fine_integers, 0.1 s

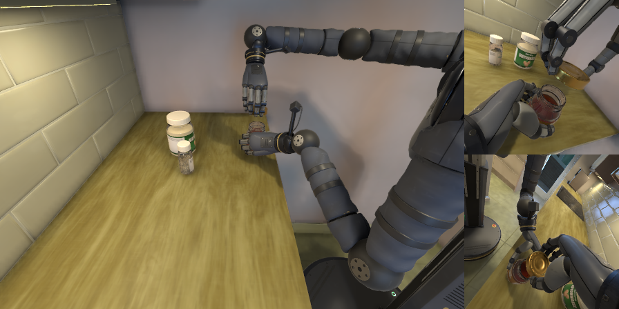R 538 118 159, 0 0 -100, -71 71 0, 54, tips 15 13 124, 21 82 125, 4 81 125, -13 75 122, -27 77 109. L 537 119 44, 64 -57 -52, -67 -75 0, 64, tips 15 -8 124, 21 -87 125, 4 -87 125, -13 -86 122, -28 -84 109. Camera 113 664 450, 58 -58 -57, -70 -71 1
53781,11805,15888,-12035,29016,54,5373,1489,1287,12427,2067,8216,12535,411,8103,12523,-1254,7484,12170,-2726,7681,10942,53651,11902,4417,23047,-8803,13022,6382,1549,-799,12435,2087,-8661,12521,391,-8702,12547,-1293,-8565,12193,-2773,-8354,10912

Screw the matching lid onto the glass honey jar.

53776,11843,15890,-12038,29018,50,3872,1588,2587,12327,2015,7326,12461,478,7596,12426,-1256,7466,12167,-2720,7665,10942,53628,11984,4381,23051,-8778,13005,4869,1625,-2602,12247,2045,-7666,12506,399,-8236,12530,-1277,-8280,12189,-2777,-8357,10910
